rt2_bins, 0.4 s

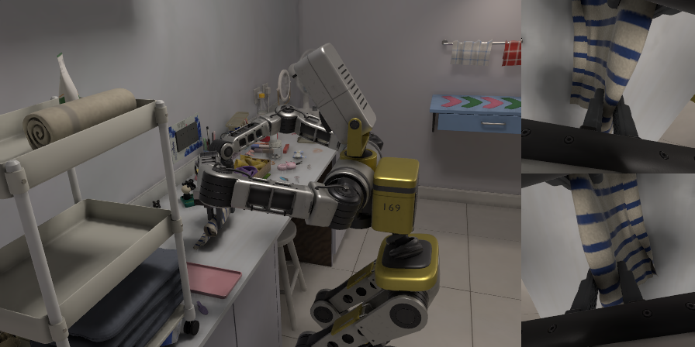R 469 4 825, 0 0 -100, 99 12 0, 27. L 456 113 825, 0 0 -100, -99 -12 0, 14. Base. Camera -159 1219 1492, 35 -86 -37, -93 -36 -6

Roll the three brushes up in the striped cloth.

0 108 125 146 128 128 128 195 108 125 146 128 128 128 227 128 128 128
